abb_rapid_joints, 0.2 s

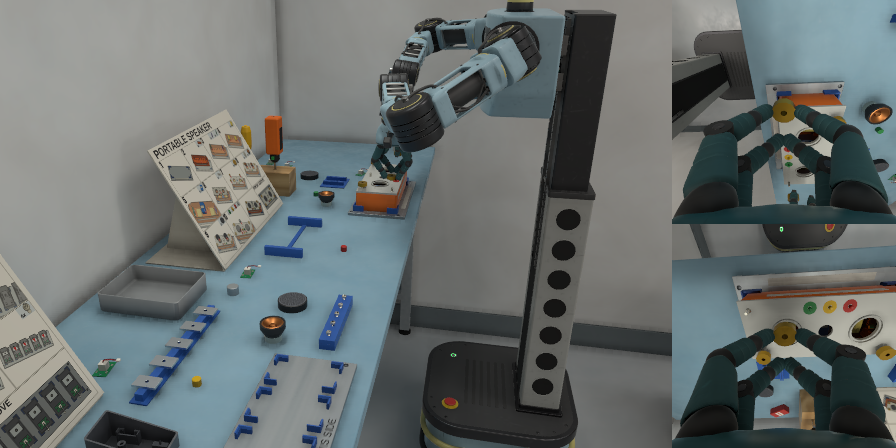R joints 86 44 -106 129 68 -78 1, 360 -119 130, 13 -1 -99, 4 100 0, 19, tips 19 -17 131, 19 19 131, -19 6 131, -19 -6 131. L joints 57 47 -77 130 -113 87 77, 330 90 130, 0 -14 -99, 100 -5 0, 20, tips 19 18 131, 19 -18 131, -19 -6 130, -19 6 130. Torso joints 755. Base. Camera 146 1556 597, 21 -90 -39, -98 -22 -1
T_ROB_R: MoveAbsJ [86.3,44.4,-106.0,129.4,67.9,-77.8,1.1], vmax, fine, tool0;
T_ROB_R: g_MoveTo 19.4;
T_ROB_R: Set_thumb [18.7,-16.7,130.7];
T_ROB_R: Set_index [18.6,18.9,131.0];
T_ROB_R: Set_middle [-18.6,6.0,131.1];
T_ROB_R: Set_ring [-18.6,-5.6,131.2];
T_ROB_L: MoveAbsJ [56.6,46.7,-77.0,129.9,-113.4,87.0,76.7], vmax, fine, tool0;
T_ROB_L: g_MoveTo 19.7;
T_ROB_L: Set_thumb [18.7,17.5,130.6];
T_ROB_L: Set_index [18.6,-18.4,131.5];
T_ROB_L: Set_middle [-18.6,-5.9,130.1];
T_ROB_L: Set_ring [-18.6,6.0,130.0];
Set_torso [755.4];
Set_base [0.0,0.0,0.0];

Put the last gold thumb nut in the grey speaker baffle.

T_ROB_R: MoveAbsJ [86.3,43.9,-105.9,129.2,68.0,-78.1,1.4], vmax, fine, tool0;
T_ROB_R: g_MoveTo 4.7;
T_ROB_R: Set_thumb [18.7,-11.0,128.8];
T_ROB_R: Set_index [18.6,10.0,128.4];
T_ROB_R: Set_middle [-18.6,-3.0,126.4];
T_ROB_R: Set_ring [-18.6,3.4,126.4];
T_ROB_L: MoveAbsJ [56.4,47.3,-76.9,130.1,-113.3,86.7,76.4], vmax, fine, tool0;
T_ROB_L: g_MoveTo 5.1;
T_ROB_L: Set_thumb [18.7,11.3,128.7];
T_ROB_L: Set_index [18.6,-8.7,128.1];
T_ROB_L: Set_middle [-18.6,1.6,126.7];
T_ROB_L: Set_ring [-18.6,-1.4,126.6];
Set_base [0.3,-36.6,0.0];
